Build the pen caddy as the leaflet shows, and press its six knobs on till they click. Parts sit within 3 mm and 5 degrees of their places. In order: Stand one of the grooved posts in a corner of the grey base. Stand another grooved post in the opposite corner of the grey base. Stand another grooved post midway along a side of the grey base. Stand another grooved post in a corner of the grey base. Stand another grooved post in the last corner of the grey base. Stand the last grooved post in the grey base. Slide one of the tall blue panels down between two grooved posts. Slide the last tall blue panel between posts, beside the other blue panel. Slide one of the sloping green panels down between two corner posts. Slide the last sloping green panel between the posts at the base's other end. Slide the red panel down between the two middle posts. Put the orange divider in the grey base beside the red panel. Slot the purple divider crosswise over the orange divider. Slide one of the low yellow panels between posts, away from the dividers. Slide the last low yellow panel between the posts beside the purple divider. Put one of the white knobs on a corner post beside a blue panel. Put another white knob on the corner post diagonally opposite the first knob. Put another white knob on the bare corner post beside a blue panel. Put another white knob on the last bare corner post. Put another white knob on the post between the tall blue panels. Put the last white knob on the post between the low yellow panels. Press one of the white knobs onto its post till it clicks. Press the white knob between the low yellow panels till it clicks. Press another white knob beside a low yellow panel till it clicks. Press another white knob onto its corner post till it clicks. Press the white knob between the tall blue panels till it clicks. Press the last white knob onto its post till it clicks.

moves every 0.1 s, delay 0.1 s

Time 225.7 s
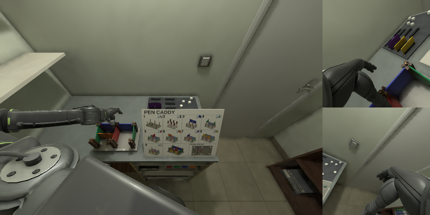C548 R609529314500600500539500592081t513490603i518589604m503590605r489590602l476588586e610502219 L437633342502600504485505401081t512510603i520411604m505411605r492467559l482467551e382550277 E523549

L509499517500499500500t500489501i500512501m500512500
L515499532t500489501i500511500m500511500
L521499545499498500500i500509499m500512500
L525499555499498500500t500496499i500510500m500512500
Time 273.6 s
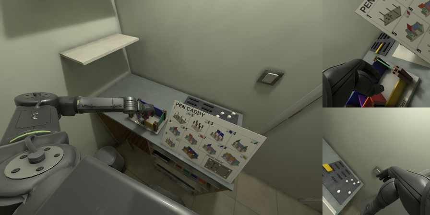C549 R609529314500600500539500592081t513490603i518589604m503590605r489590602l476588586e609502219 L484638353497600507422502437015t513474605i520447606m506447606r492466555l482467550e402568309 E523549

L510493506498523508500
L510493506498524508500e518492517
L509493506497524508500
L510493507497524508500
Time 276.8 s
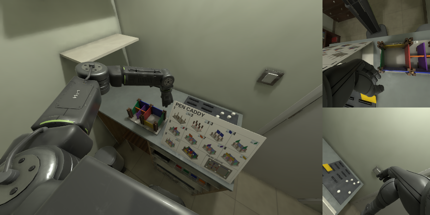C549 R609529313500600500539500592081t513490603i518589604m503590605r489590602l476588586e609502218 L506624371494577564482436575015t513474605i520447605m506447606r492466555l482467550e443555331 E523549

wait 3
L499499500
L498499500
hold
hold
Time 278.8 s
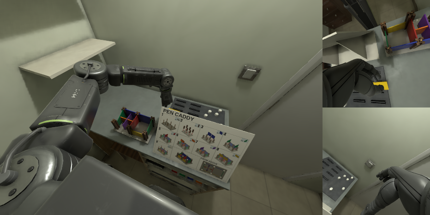C548 R609528313500600500539500592081t513490603i518589604m503590605r489590602l476588586e609502218 L506623371494576564483436575015t513474605i520447605m506447606r492466555l482467550e442555331 E523549

hold
hold
hold
hold
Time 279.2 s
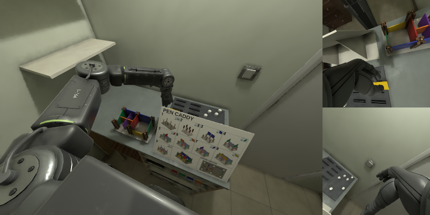C549 R609529314500600499539501592081t513490603i518589604m503590605r489590602l476588586e609502218 L506624371494577564483436575015t513474605i520447605m506447606r492466555l482467550e443555330 E523549

hold
hold
hold
hold
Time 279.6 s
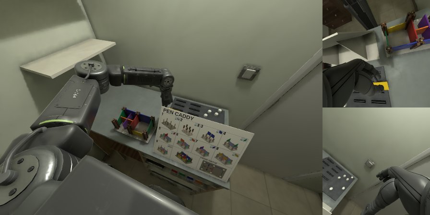C548 R609529313500600500539500592081t513490603i518589604m503590605r489590602l476588586e609502219 L506623371494576564483436575015t513474605i520447605m506447606r492466555l482467550e443555332 E523549

L500504501501503500500
L501507501503507499500
L502514501505513499500
L503519503506518498500
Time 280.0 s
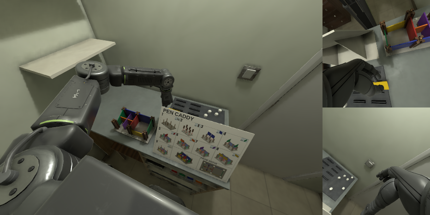C549 R609529313500600500539500592081t513490603i518589604m503590605r489590602l476588586e609502218 L506625372496576565485435575015t513474605i520447606m506447606r492466555l482467550e443555331 E523549

L504524505507521498500
L504526506507523498500
L505527507508523498500
L505527506508524497500
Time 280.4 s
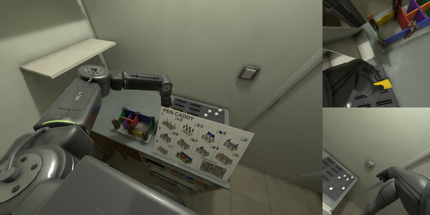C549 R609529313500600500539500592081t513490603i518589604m503590605r489590602l476588586e609502218 L508631374512571569499430572015t513474605i520447605m506447606r492466555l482467550e442559331 E523549

L505526506508524497500
L505526506508524497500
L505527507508523498500
L505527507508523498500e504513498
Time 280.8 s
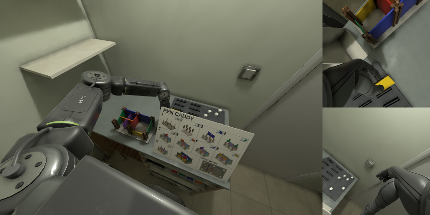C549 R609529313500600500539500592081t513490603i518589604m503590605r489590602l476588586e609502218 L511640376533565569516424563015t513474605i520447605m506447606r492466555l482467550e442564330 E523549

L504531506507519498500
L503534504505515498500
L501533501
L500527499
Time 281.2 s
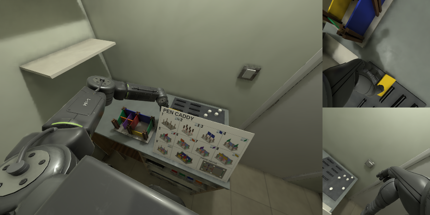C549 R609529313500600500539500592081t513490603i518589604m503590605r489590602l476588586e609502218 L513650378550558564527419552015t513474605i520447605m506447606r492466555l482467550e444569329 E523549

L499517499
hold
hold
hold
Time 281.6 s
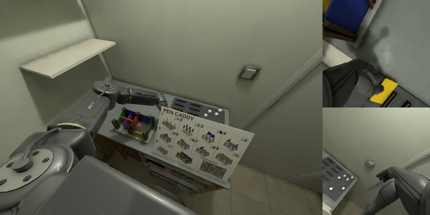C549 R609529313500600500539500592081t513490603i518589604m503590605r489590602l476588586e609502218 L513657379552558563529419551015t513474605i520447606m506447606r492466555l482467550e446574329 E523549

hold
L501506502
L502512505500501500500
L504514507
L505512508
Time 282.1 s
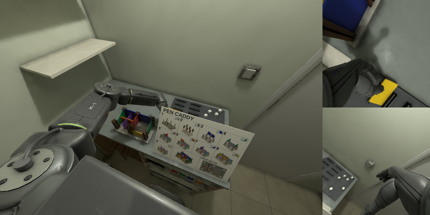C549 R609529313500600500539500592081t513490603i518589604m503590605r489590602l476588586e609502218 L514659379552558563529419551015t513474605i520447605m506447606r492466555l482467550e447575328 E523549

L506508508500500501500
L507504509
L507501508
L507500508
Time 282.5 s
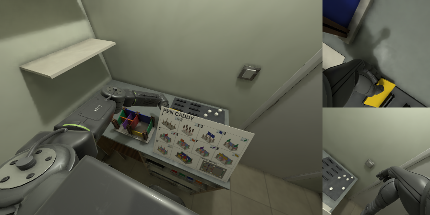C549 R609529313500600500539500592081t513490603i518589604m503590605r489590602l476588586e609502218 L516663383552558562530419551014t513474605i520447605m506448605r492466555l482467550e452578328 E523549

L505498506m500498500
L504496504
L502496502
hold
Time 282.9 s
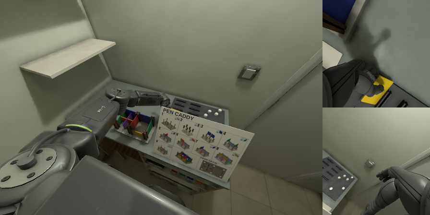C549 R609529313500600500539500592081t513490603i518589604m503590605r489590602l476588586e609502218 L518662385552558562530419551015t513474605i520447606m505447605r492466555l482467550e456579327 E523549

hold
L499498499m500501500
hold
hold
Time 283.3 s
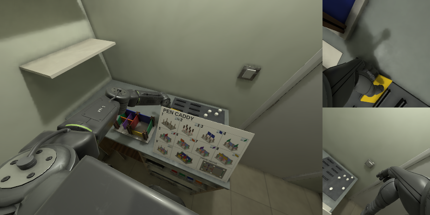C549 R609529313500600500539500592081t513490603i518589604m503590605r489590602l476588586e609502218 L518662385552558562530419551015t513474605i520447606m506446605r492466555l482467550e456579327 E523549

L499497500
L500495501
L501494501
L503496501
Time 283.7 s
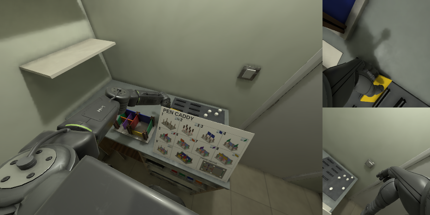C549 R609529313500600500539500592081t513490603i518589604m503590605r489590602l476588586e609502218 L518661386552558562530419551015t513474605i520447606m506447605r492466555l482467550e456579328 E523549

L504498501
L505499500
L504499499
hold
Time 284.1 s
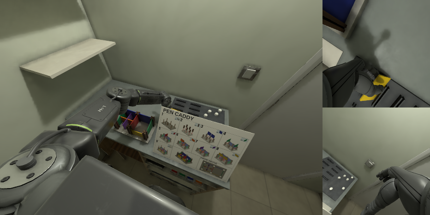C549 R609529313500600500539500592081t513490603i518589604m503590605r489590602l476588586e609502218 L520660386552558562530419551015t513474605i520447606m506447605r492466555l482467550e457579328 E523549

hold
hold
Lt500497500i500502500m499501500
L500499499t500493500i500506500m499505500
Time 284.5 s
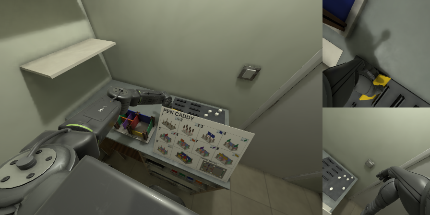C549 R609529313500600500539500592081t513490603i518589604m503590605r489590602l476588586e609502218 L520660386552558562530419551015t513474605i520447606m506447605r492466555l482467550e458579327 E523549

hold
Lt500493500i500506500m500505500
Lt500494500i500506500m500505500
Li500504500m500505500
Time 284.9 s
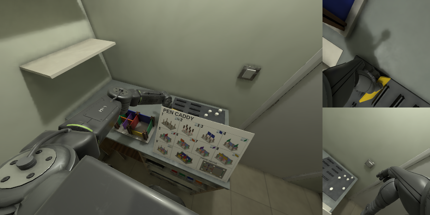C549 R609529313500600500539500592081t513490603i518589604m503590605r489590602l476588586e609502218 L521660386552558562530419551004t513468605i520452606m505452605r492466555l482467550e458579327 E523549

Lt500499499i500501499m500503500
Lt500491497i499504498m500502498
Lt501485494i499507497m500504497r500500498l501500498
Lt501481493i498508497m500505496
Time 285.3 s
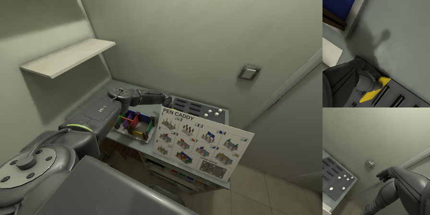C549 R609529313500600500539500592081t513490603i518589604m503590605r489590602l476588586e609502218 L521660387552558562530419551001t513468606i520454606m505454606r492466555l482467550e458579328 E523549

Lt501483494i498509497r500500497
Lt501484494m499507497l501500498
Lr500500498
Lr500500498l500500498
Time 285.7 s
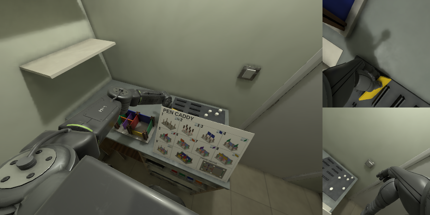C549 R609529313500600500539500592081t513490603i518589604m503590605r489590602l476588586e609502218 L520660386552558562530419551000t513465605i520454606m506453605r492466553l483467548e458579327 E523549

hold
Lt502485494r500500498l500500498
hold
Lm500507496r500500498l500500498
hold
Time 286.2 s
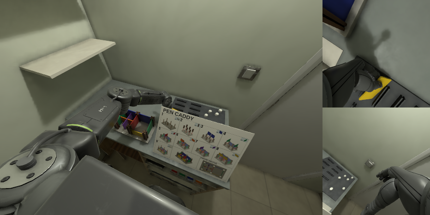C549 R609529313500600500539500592081t513490603i518589604m503590605r489590602l476588586e609502218 L520660386552558562530419551000t513466605i520454606m505454605r492467550l482467545e458579327 E523549

hold
Lr499499499l500499499
L499498499
L499497498
L498494498
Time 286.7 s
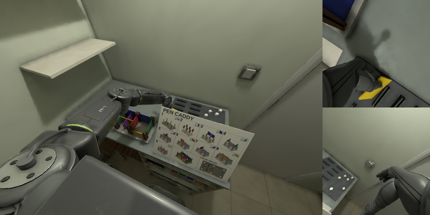C549 R609529313500600500539500592081t513490603i518589604m503590605r489590602l476588586e609502218 L520660386552558562530419551000t513466605i520454606m505454605r492466548l482466544e458579327 E523549

L497491497r500499499l500499499
L497486497
L496482496e491486504
L495478496
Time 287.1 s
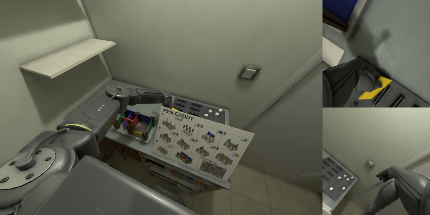C549 R609529313500600500539500592081t513490603i518589604m503590605r489590602l476588586e609502218 L520658386552558563530419551000t513466605i520454606m505454605r491465547l482465543e456577328 E523549

L494476495
L494480496
L496487497
hold
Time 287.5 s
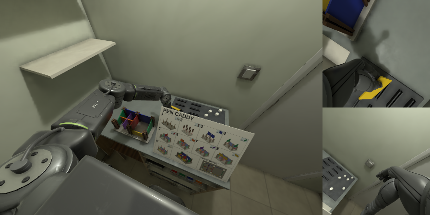C549 R609529313500600500539500592081t513490603i518589604m503590605r489590602l476588586e609502218 L519651385552558563530419550000t513466605i520454606m505454605r492465547l482465543e452572330 E523549

hold
hold
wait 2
L494495497499497500500t503485494r500499500
L487490496498493500500
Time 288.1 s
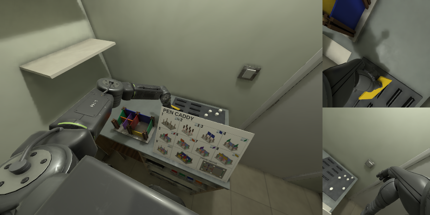C549 R609529313500600500539500592081t513490603i518589604m503590605r489590602l476588586e609502218 L518650385552558562530419551000t513466605i520454606m505454605r492465547l482465543e451571330 E523549

L478483494497487500500
L470477492495482500500
L465473490494479501500
L463471490493477501500
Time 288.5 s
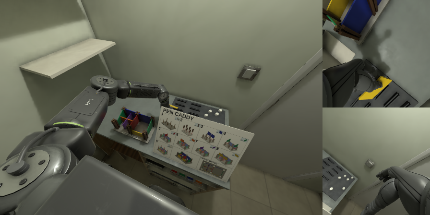C549 R609529313500600500539500592081t513490603i518589604m503590605r489590602l476588586e609502218 L512646384544560566524421556000t513466605i520454606m505454605r492464547l482465543e445568330 E523549

L462471489493476501500
L462471490493475501500e474480496
L463471490493475500500
L464473490494476500500
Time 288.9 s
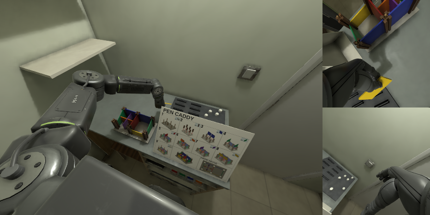C549 R609529313500600500539500592081t513490603i518589604m503590605r489590602l476588586e609502218 L500637381526566571508425566000t513466605i520454606m505454605r492464547l482465543e435562329 E523549

L466476489494476499500
L468478489494476498500
L471480489494476497500
L473482489495476497500
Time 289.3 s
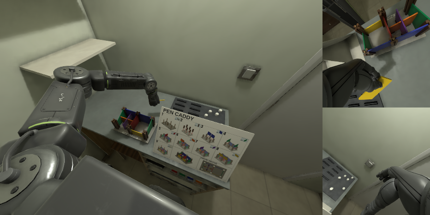C549 R609529313500600500539500592081t513490603i518589604m503590605r489590602l476588586e609502218 L488629378507570571488430571000t513466605i520454606m505454605r492464547l482465543e426557326 E523549

L475485489496476496500
L478487489497476496500
L480490488497476495500
L483492488498477494500e482495490
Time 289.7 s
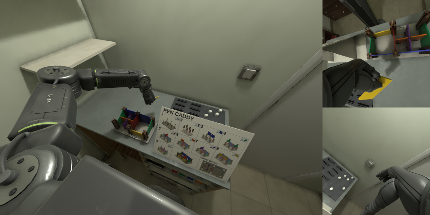C549 R609529313500600500539500592081t513490603i518589604m503590605r489590602l476588586e609502218 L479624374491574567466435568000t513466605i520454606m505454605r492464547l482465543e419555323 E523549

L485494488498477493500
L486496488499477492500
L488497487499476492500
L489498487500476491500
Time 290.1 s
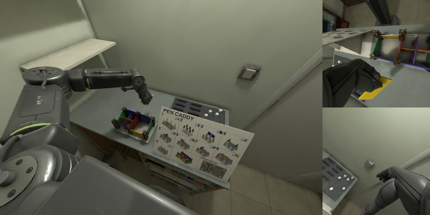C549 R609529313500600500539500592081t513490603i518589604m503590605r489590602l476588586e609502218 L474622371480576561445439557000t513466605i520454606m505454605r492464547l482465543e413554319 E523549

L489499487500476491500
L489499487500477491500
L489499487500477492500
L490499487500477492500
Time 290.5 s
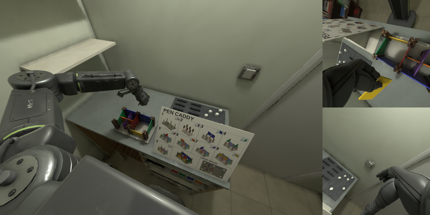C549 R609529314500600500539500592081t513490603i518589604m503590605r489590602l476588586e610502218 L470622366471579555426446540000t513466605i520454606m505454605r492464547l482465543e407555315 E523549

L489499487500477492500
L489499487500477491500
L489499487500477491500
L489499487500477491500
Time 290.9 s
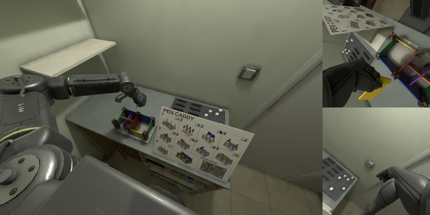C549 R609529314500600500539500592081t513490603i518589604m503590605r489590602l476588586e610502218 L466622362466582546414453519000t513466605i520454606m505454605r492464547l482465543e401555310 E523549

L489499488500476491500
L489499488500476491500
L489499487500476491500
L489499487500477492500
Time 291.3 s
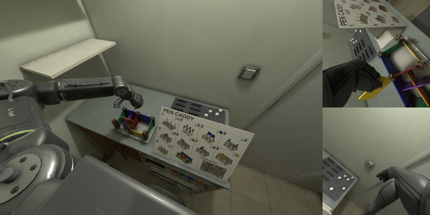C549 R609529314500600500539500592081t513490603i518589604m503590605r489590602l476588586e610502218 L463622358463585537407463494000t513466605i520454606m505454605r492464547l482465543e397556305 E523549

L489499487500477492500
L489499487500477492500
L489499488500477491500t504485495i498510496
L488499488500476491500
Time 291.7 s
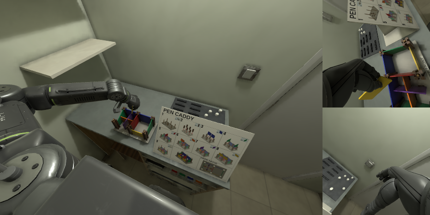C549 R609529314500600500539500592081t513490603i518589604m503590605r489590602l476588586e610502219 L459622354463589527409471470000t513466605i520454606m505454605r492464547l482465543e393556300 E523549

L488499487500476491500
L488499487500477492500
L488499487500477492500
L488499487500477492500
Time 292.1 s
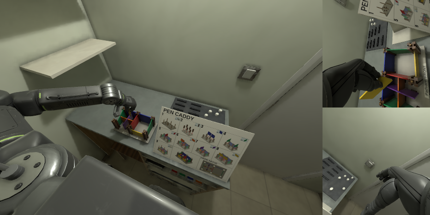C549 R609529314500600500539500592081t513490603i518589604m503590605r489590602l476588586e610502219 L455622350466593517418480446000t514466605i521455606m505454605r492464547l482465543e389556294 E523549

L488499487500476491500
L488499487500476491500
L488499487500476491500
L488499487500477492500
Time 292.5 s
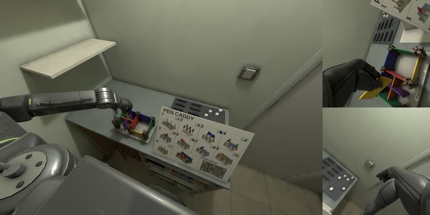C549 R609529314500600500539500592081t513490603i518589604m503590605r489590602l476588586e610502219 L451622346472596509434487426000t514466605i521455606m505454605r492464547l482465543e386555288 E523549

L488499487500477492500e494500484
L488501487500477492500e495501484
L490507489500480493500e497503488
L492514491500485494500
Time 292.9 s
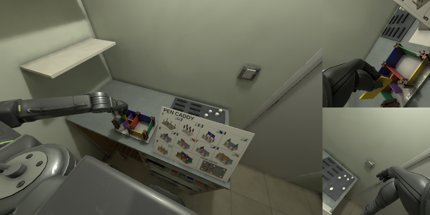C548 R609529314500600500539500592081t513490603i518589604m503590605r489590602l476588586e610502219 L448621342480598502454493411000t514466605i521455606m505454605r492464547l482465543e384554283 E523549

L496520494500491497500
L498521496
L500515498
L500508498500499499500
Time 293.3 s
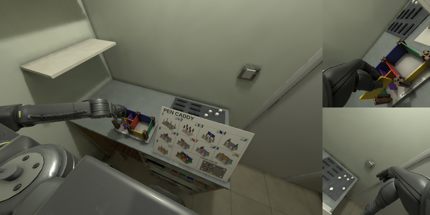C548 R609529314500600500539500592081t513490603i518589604m503590605r489590602l476588586e610502219 L446627340484599500467495406000t514466605i521455606m505454605r492464547l482465543e384556282 E523549

hold
hold
hold
hold
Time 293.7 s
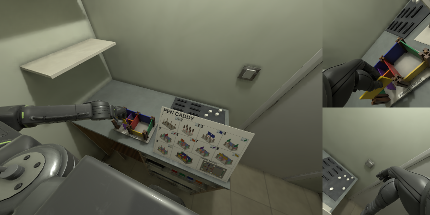C549 R609529314500600500539500592081t513490603i518589604m503590605r489590602l476588586e610502219 L446629340485599500467495406000t514466605i521455606m505454605r492464547l482465543e384556283 E523549

hold
hold
L501499500
hold
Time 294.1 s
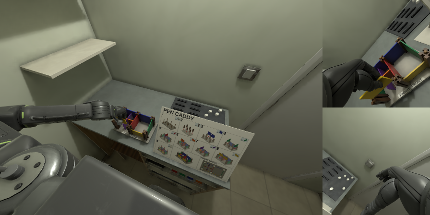C548 R609529314500600500539500592081t513490603i518589604m503590605r489590602l476588586e610502219 L446629340485599500467495406000t514466605i521455606m505454605r492464547l482465543e384556283 E523549

hold
hold
L500501499501501503500
L500502499503501505500t502484494i496510496m499506497
L500503499503501506500
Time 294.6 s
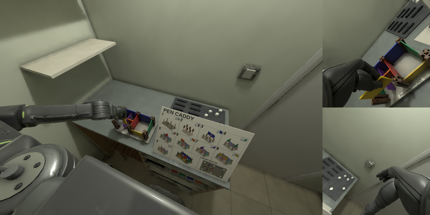C548 R609529314500600500539500592081t513490603i518589604m503590605r489590602l476588586e610502219 L446629340485599500467495406000t514466605i521455606m505454605r492464547l482465543e384556283 E523549

L500502499503500506500
L501503499502500505500
L500503498
L500504498501500502500
